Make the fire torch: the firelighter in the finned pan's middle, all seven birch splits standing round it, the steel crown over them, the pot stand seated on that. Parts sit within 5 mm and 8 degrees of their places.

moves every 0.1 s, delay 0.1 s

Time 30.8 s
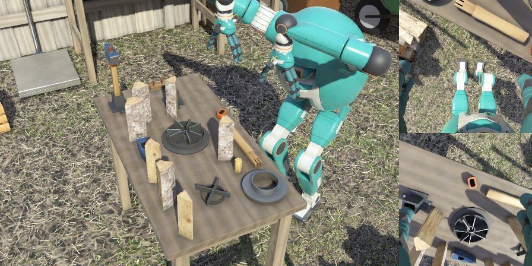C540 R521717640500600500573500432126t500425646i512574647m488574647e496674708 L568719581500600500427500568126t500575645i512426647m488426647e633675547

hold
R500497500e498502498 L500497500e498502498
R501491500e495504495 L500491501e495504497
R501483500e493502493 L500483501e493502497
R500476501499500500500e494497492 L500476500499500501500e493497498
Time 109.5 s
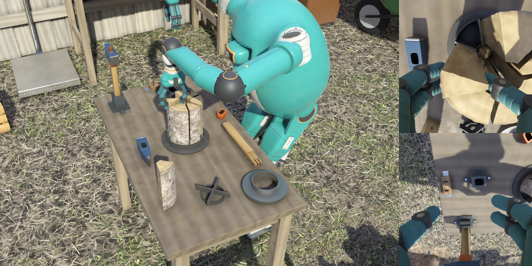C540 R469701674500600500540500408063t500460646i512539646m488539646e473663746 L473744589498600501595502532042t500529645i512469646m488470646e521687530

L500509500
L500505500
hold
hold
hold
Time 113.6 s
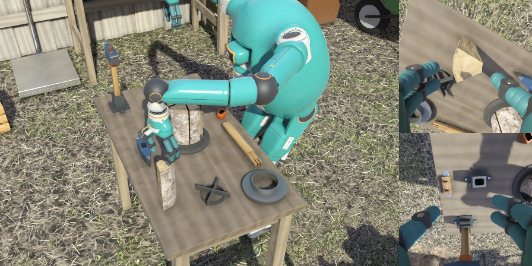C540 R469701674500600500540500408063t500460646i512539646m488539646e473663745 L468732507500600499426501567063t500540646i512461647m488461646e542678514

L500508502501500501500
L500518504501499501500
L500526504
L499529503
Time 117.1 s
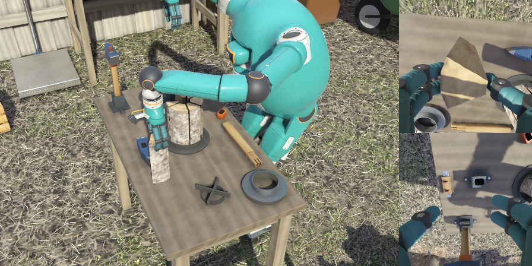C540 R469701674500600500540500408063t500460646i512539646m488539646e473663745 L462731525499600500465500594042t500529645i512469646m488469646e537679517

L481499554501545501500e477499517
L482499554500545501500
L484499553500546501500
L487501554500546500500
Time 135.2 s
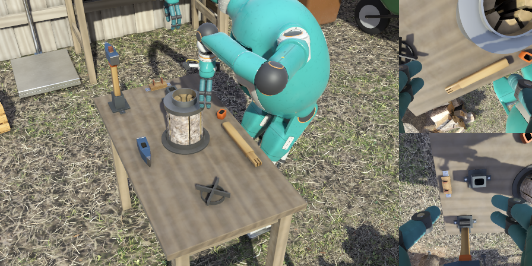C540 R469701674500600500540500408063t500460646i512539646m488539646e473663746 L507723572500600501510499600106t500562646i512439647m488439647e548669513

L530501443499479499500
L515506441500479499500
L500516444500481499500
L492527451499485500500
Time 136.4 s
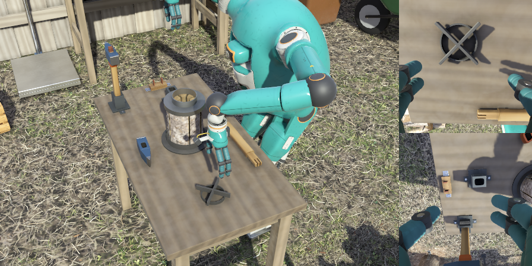C540 R469701674500600500540500408063t500460646i512539646m488539646e473663746 L511756520500600500460500592106t500562646i512439647m488439647e581674506

L496528481500498501500
L498520487499498501500
L499509494499499500500
hold
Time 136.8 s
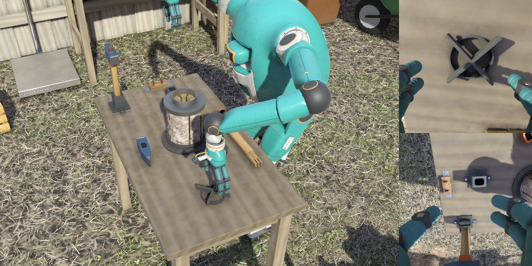C540 R469701674500600500540500408063t500460646i512539646m488539646e473663746 L510767513500600500457500590106t500562646i512439647m488439647e579679505

hold
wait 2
L500502501t500495500i500503500m500503500
L499505501t500487500i500511500m500511500
L500508502
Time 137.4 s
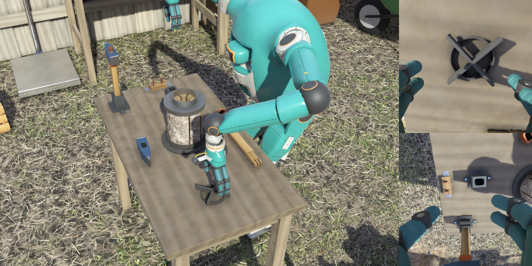C540 R469701674500600500540500408063t500460646i512539646m488539646e473663746 L510767513500600500457500590105t500562646i512440647m488439647e578680505

L500508502t500491500i500511500m500511500
L500510502t500496500i500511500m500511500
L499512502t500497500i500511500m500511500
L500516502t500496500i500511500m500511500
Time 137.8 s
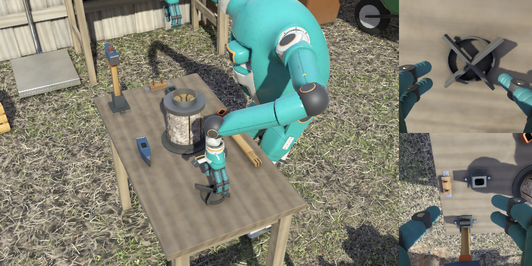C540 R469701674500600500540500408063t500460646i512539646m488539646e473663746 L510771514500600500457500590081t500550646i512452647m488452647e577682505

L500519501t500493500i500511500m500512500
L500522501500500501500t500492500i500510500m500510500
L500521501t500491500i500505500m500505500
L500513500t500489500i500504500m500504500
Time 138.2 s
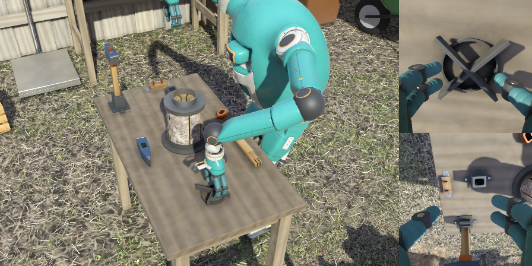C540 R469701674500600500540500408063t500460646i512539646m488539646e473663746 L510779514500600500457500590062t500544646i512465647m488465647e575686505

Lt500496499i500504499m500505499
L500500500t500486497i500514497m500514497
Lt500499500i500502500m500501500
Lt500489499i500507499m500507499
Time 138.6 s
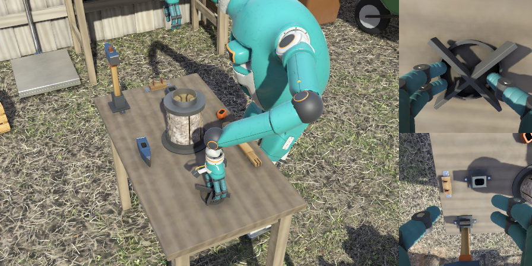C540 R469701674500600500540500408063t500460646i512539646m488539646e473663746 L509782514500600500457500590046t500534645i512471646m488472646e574688505

Lt500498501i500503501m500502501
Lt500496501
Lt500497501i500503501m500503501
Lt500496501i500504501m500504501
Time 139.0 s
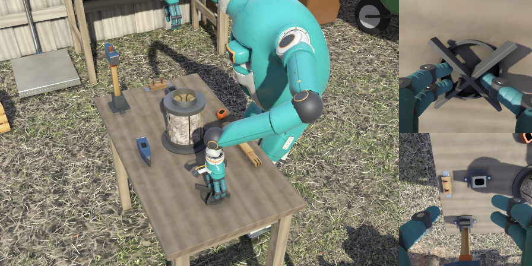C540 R469701674500600500540500408063t500460646i512539646m488539646e473663746 L510782514499600500457500590033t500527645i512477646m488477646e574687505

Lt500495500i500505500m500504500
Lt500495500i500505500m500505500
Lt500495500i500506500m500500499
Lt500494498i500505498m500505498
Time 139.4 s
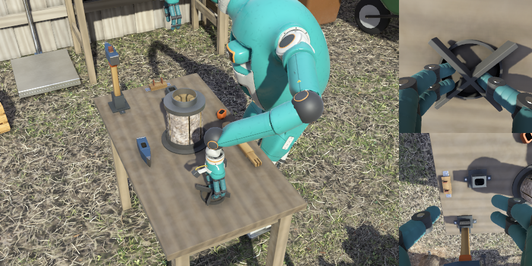C540 R469701674500600500540500408063t500460646i512539646m488539646e473663746 L510782514499600500457500590026t500523646i512481647m488480647e574687505

Lt500483493i500513495m500514495
Lt500475488i500519491m500521492
hold
L500498500i500519492
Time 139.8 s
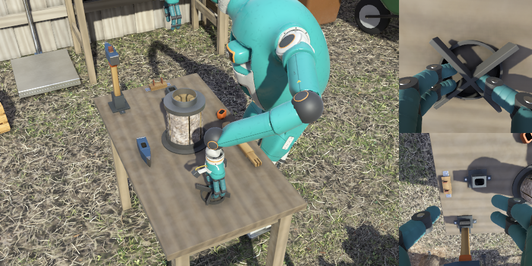C540 R469701674500600500540500408063t500460646i512539646m488539646e473663746 L510782514500600500457500590020t500520645i512483646m488482646e574688505

L500492500i500518493m500519493
L500482500
L499469500
L499461500t500475488i500519492m500520492
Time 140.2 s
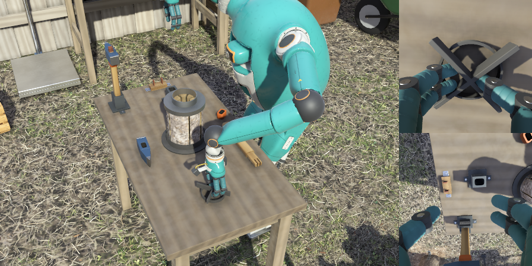C540 R469701674500600500540500408063t500460646i512539646m488539646e473663746 L510779514499600500457500590020t500519645i512484646m488482646e575686505

L499463500t500472486i500522490m500523490
L501473500t500469484i500524489m500526489
L500486500t500468482i500526488m500527488
hold
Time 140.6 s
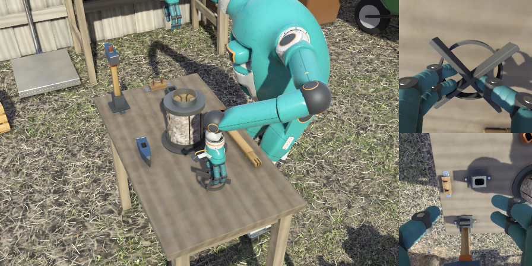C540 R469701674500600500540500408063t500460646i512539646m488539646e473663746 L509764514499600500457500590019t500519645i512484646m488482646e579679505

hold
L500499500
hold
L499493503500499500500
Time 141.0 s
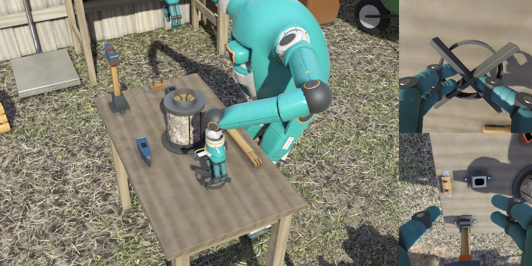C540 R469701674500600500540500408063t500460646i512539646m488539646e473663746 L510763514500600500457500590019t500519644i512484646m488482646e579679505

L496482510500498500500e497491501
L493466518500497500500
L491452526500495500500
L489444532500494500500
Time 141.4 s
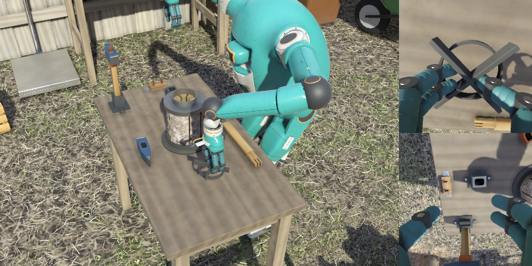C540 R469701674500600500540500408063t500460646i512539646m488539646e473663745 L508753520500600500454500589019t500519644i512484646m488482646e579676506

L488442535501493499500
L486447540501491499500
L483454548500489499500
L481465555500486499500e456491508
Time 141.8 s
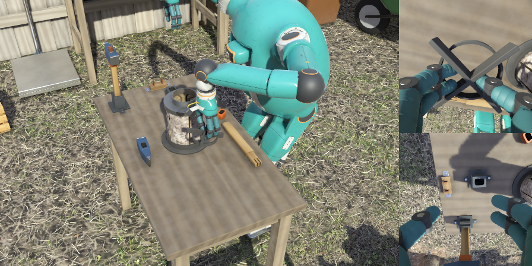C540 R469701674500600500540500408063t500460646i512539646m488539646e473663745 L502730536500600500444500583019t500519644i512484646m488482646e573671507

L479477560500482499500e451492511
L479487563500480499500e444496517
L479495565500479499500e442498522
L478499565500479500500e442498528
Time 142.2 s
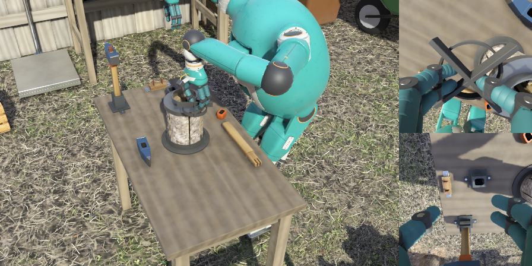C540 R469701674500600500540500408063t500460646i512539646m488539646e473663745 L494721562502600500424502565019t500519644i512484646m488482646e552668512

L478499565500479500500e444496534
L482499557500481500500
L486498543500485500500
L492500525500491500500
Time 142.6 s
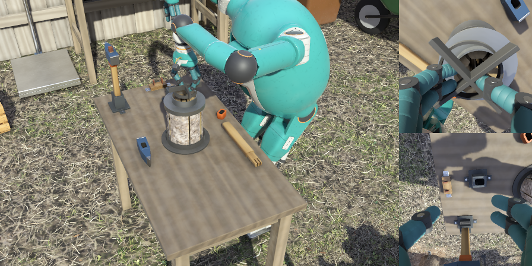C540 R469701674500600500540500408063t500460646i512539646m488539646e473664745 L486721588503600499409503541019t500519644i512484646m488482646e528667525

L497500510500496500500
hold
hold
hold
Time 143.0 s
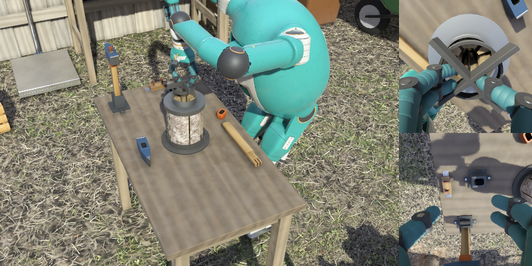C540 R469701674500600500540500408063t500460646i512539646m488539646e473663745 L484721592503600499407503535019t500519644i512484646m488482646e523666530

L501506501501500501500
L502512502501499501500
L502514501
L501512501
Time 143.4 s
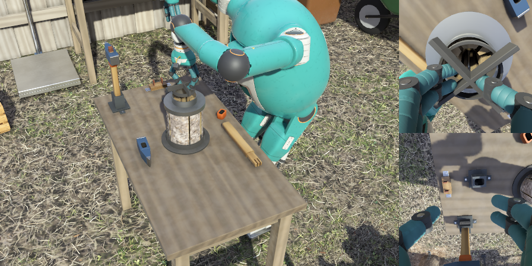C540 R469701674500600500540500408063t500460646i512539646m488539646e473663745 L485725593502600500406502535019t500519644i512484646m488482646e523668530

L501510500
L500508500
L500506500
L500506500
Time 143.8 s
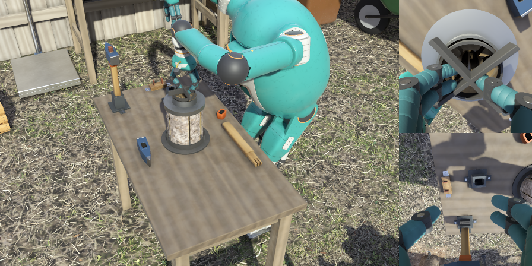C540 R469701674500600500540500408063t500460646i512539646m488539646e473663745 L485729593503600500406502535019t500519644i512484646m488482646e523670529

L500505500
L500505500
L500503500
L500502500
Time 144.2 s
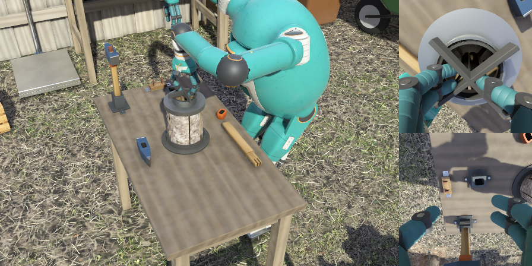C540 R469701674500600500540500408063t500460646i512539646m488539646e473663745 L485732593503600500406502535019t500519644i512484646m488482646e522672529

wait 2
L500501500t500483493i500514495m500514495
Lt500500501i500501500m500501500
Lt500502500i500499500m500499500
Lt500502500i500497500m500497500
Lt500503500i500496500m500497500
Lt500508500i500490500m500491500
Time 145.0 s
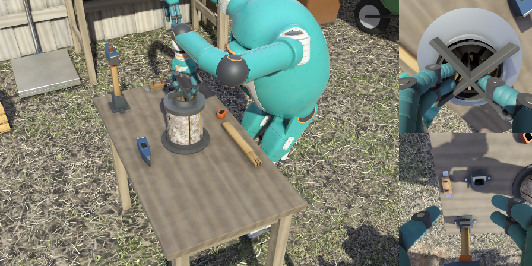C540 R469701674500600500540500408063t500460646i512539646m488539646e473663745 L485732593502600500406502535024t500522645i512481646m488480646e522672529

Lt500515500i500483500m500485500
Lt500512500i500487500m500488500
Lt500506500i500493500m500493500
Li500498500m500498500
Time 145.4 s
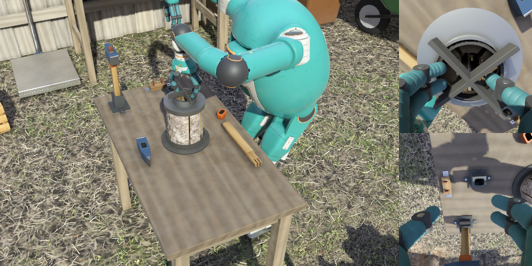C540 R469701674500600500540500408063t500460646i512539646m488539646e473663745 L485732593502600500406502535050t500535645i512468646m488468646e522672529

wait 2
L500495499i500499500
L499486497
L496475491
L493465483
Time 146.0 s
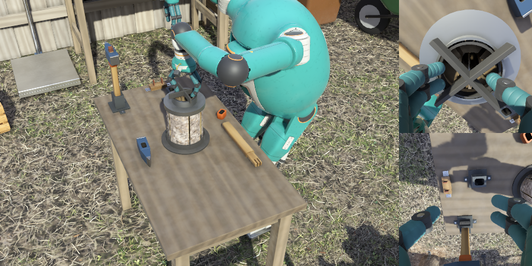C540 R469701674500600500540500408063t500460646i512539646m488539646e473663745 L485730592502600500406502535051t500534645i512467646m488467647e523671529

L491460475
L489459470e515479494
L490466472
L493475479
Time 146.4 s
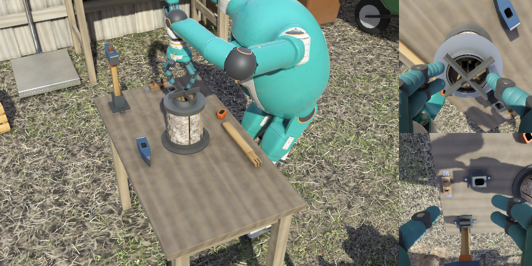C540 R469701674500600500540500408063t500460646i512539646m488539646e473663745 L481713583502600500406502535051t500534645i512467646m488467646e528664526

L496486488
L498494495499500500500
L499499499
hold
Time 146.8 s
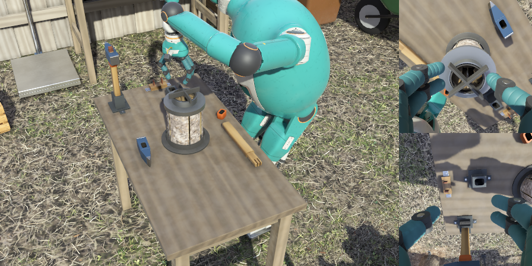C540 R469701674500600500540500408063t500460646i512539646m488539646e473663745 L479706577502600500406502535051t500534645i512467646m488467647e531661526

hold
hold
hold
hold
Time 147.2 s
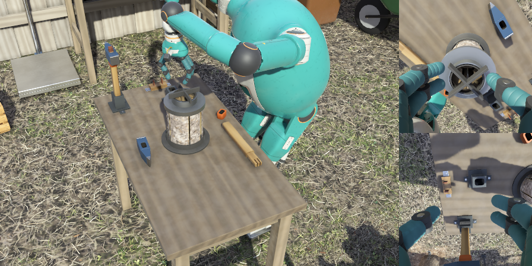C540 R469701674500600500540500408063t500460646i512539646m488539646e473663745 L479706577502600500406502535051t500534645i512467646m488467647e530661526

hold
hold
hold
hold
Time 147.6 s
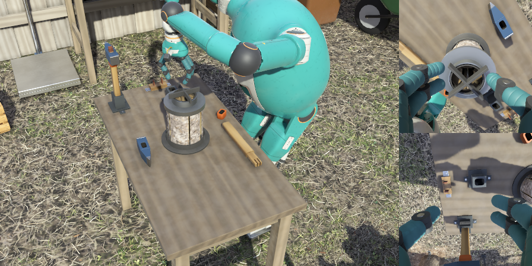C540 R469701674500600500540500408063t500460646i512539646m488539646e473663745 L479706577502600500406502535051t500534645i512467646m488467647e530661526

done
